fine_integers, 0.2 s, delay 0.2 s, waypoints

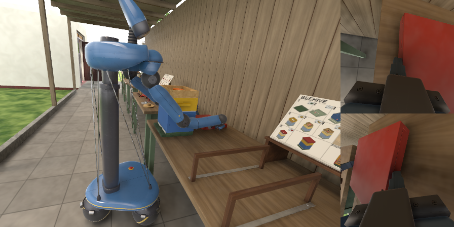R 746 -195 742, 52 61 -60, 27 -78 -56, 0. L 792 121 750, 52 -28 -81, -26 -95 16, 0. Base. Camera -298 -1105 1227, 50 82 -29, 87 -49 9
74646,-19462,74154,-23398,-996,-7931,0,79209,12113,75020,27680,-2962,8464,0,0,0,0

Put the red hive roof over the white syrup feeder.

70394,-18207,81524,-23261,-1103,-7947,1,76274,11751,82398,27489,-3238,8409,0,12,33,5
